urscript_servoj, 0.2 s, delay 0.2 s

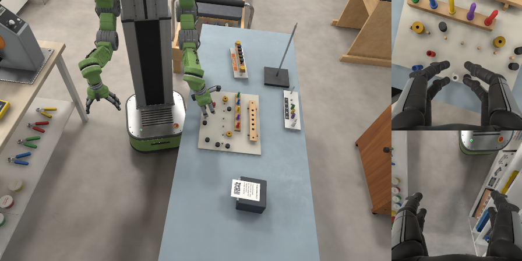R joints 11 -30 71 72 119 149 18, 423 -264 62, 0 0 -100, 0 100 0, 126, tips 18 -74 147, 18 74 147, -18 74 147, -18 -74 147. L joints -6 -8 70 45 107 137 -53, 526 239 78, 1 34 -94, 100 -2 0, 26, tips 18 21 146, 18 -21 147, -18 -21 147, -18 21 147. Torso joints 689. Base. Camera 1372 -38 1143, -56 15 -82, 18 98 5
servoj([0.1925, -0.5292, 1.2429, 1.2621, 2.0768, 2.6022, 0.3134]) # right
rq_move(0) # right
set_thumb([0.018, -0.074, 0.147]) # right
set_index([0.018, 0.074, 0.147]) # right
set_middle([-0.018, 0.074, 0.147]) # right
set_ring([-0.018, -0.074, 0.147]) # right
servoj([-0.1000, -0.1383, 1.2157, 0.7886, 1.8715, 2.3893, -0.9331]) # left
rq_move(202) # left
set_thumb([0.018, 0.021, 0.146]) # left
set_index([0.018, -0.021, 0.147]) # left
set_middle([-0.018, -0.021, 0.147]) # left
set_ring([-0.018, 0.021, 0.147]) # left
set_torso([0.689])
set_base([0.000, 0.000, 0.0000])

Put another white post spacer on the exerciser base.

servoj([-0.0997, -0.1404, 1.2036, 0.7968, 1.8797, 2.3788, -0.9238]) # left
set_thumb([0.018, 0.020, 0.146]) # left
set_index([0.018, -0.020, 0.147]) # left
set_ring([-0.018, 0.021, 0.146]) # left
